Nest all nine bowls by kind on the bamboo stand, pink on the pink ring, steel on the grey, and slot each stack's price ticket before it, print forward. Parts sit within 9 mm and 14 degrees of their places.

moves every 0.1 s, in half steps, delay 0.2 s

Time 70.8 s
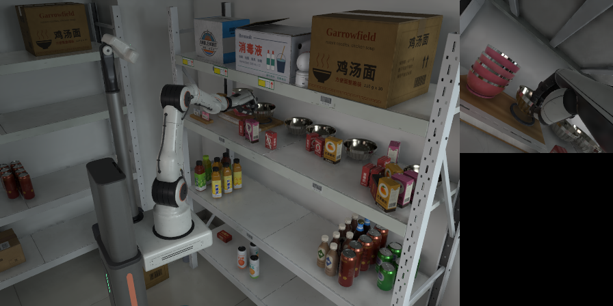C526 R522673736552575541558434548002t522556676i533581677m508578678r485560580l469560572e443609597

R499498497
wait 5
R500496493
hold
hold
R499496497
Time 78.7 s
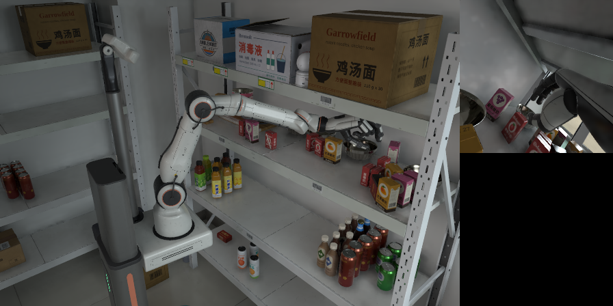C526 R638659590571568482567427487033t521539676i533594678m509594678r486557594l470555585e471613577

R572514435504510505500
R564520447504508508500
R552530465505506511500
R537532481505506511500
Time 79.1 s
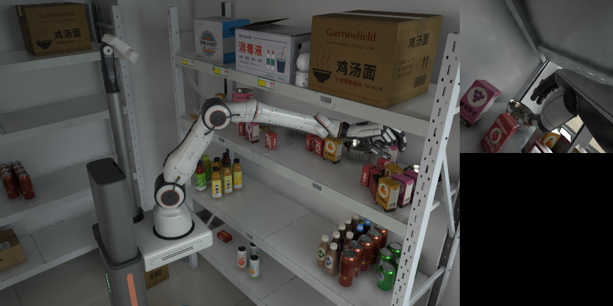C526 R653663576565573480570432480033t521539676i533594678m509594678r486557594l470555585e485620575

R521528494503504507500
R508516498501502503500
R502506501499502502500
hold
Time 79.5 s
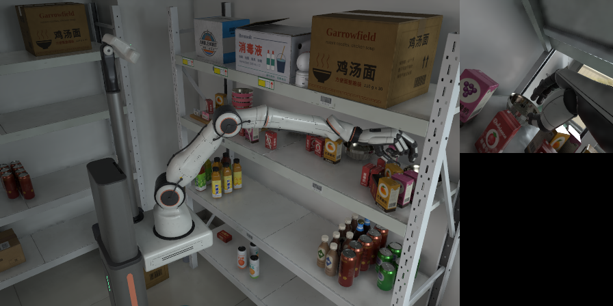C526 R659670573560578480574437477033t521539676i533594678m509594678r486557594l470555585e492626575

hold
hold
hold
hold
hold
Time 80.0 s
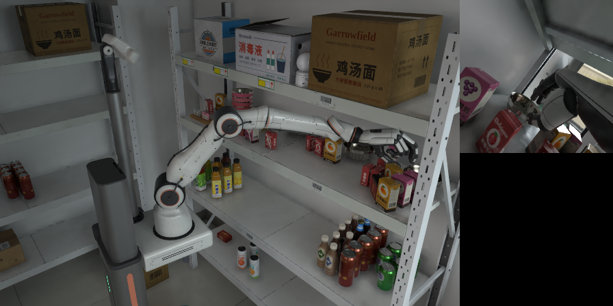C526 R659670573559578479574437476033t521539676i533594678m509594678r486557594l470555585e492626576

R495498504
hold
hold
hold
R501508503502500501500t500503500i500496500m500495500
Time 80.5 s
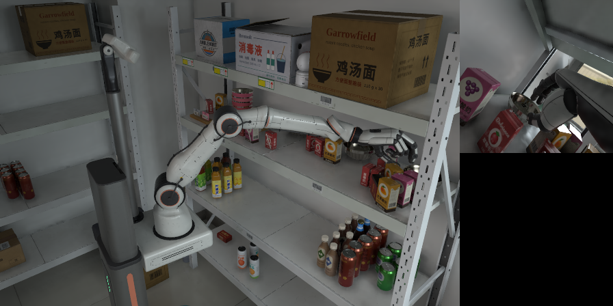C526 R658670573559578479574437476033t521539676i533594678m509594678r486557594l470555585e492626576

R504518505502500504500
R504530505501500506500t500503500i500495500m500494500
R501534503501500506500t500503500i500495500m500494500
R499532502504500505500i500495500m500494500
R498524499502500504500t500503501i500495500m500494500
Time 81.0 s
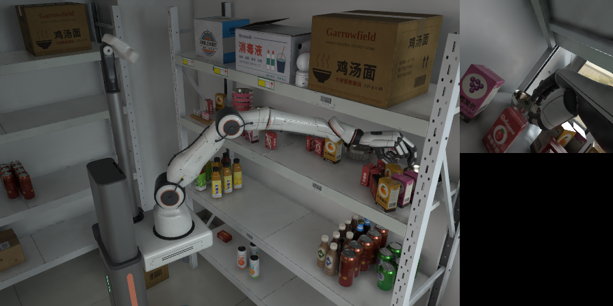C526 R659676574557580480576440476025t521543676i533589678m509588678r486557594l470555585e494628576

R498514496501500503500t500503501i500495500m500494500
R498512499t500504500i500495500m500494500
R499512497t500506500i500495500m500498500
Rt500506500i500495500
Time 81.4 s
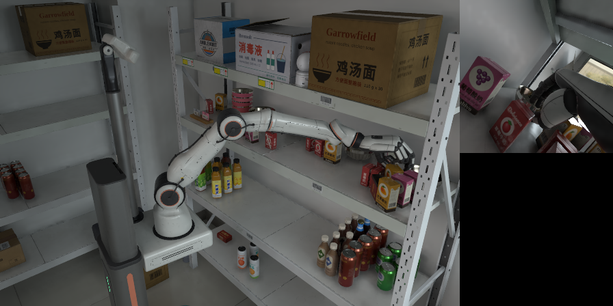C526 R659679574554582480578442476014t522546677i533583678m509581678r486557593l470556584e495629576

Rt500505500i500495500m500501500
Rt500506500i500500499
Rt500506500i500501500
Rt500503499i500497499m499497499
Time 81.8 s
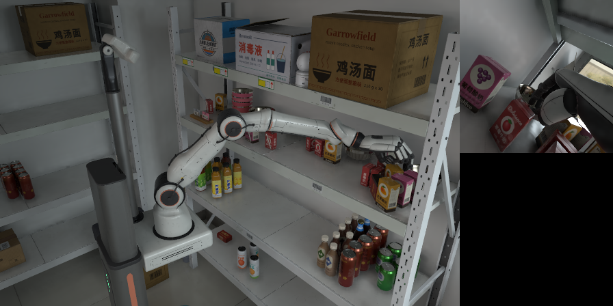C526 R659679574553582480579443476005t522552677i534577679m509580678r486557593l470556584e495629576

Rt500507497i499491498m499494497r500500498l500500498
Rt501512495i498488496m499491496r500500496l500501496
Rt502516495r500500496l501501497
Rt502516494i498492497r500500496l501501497
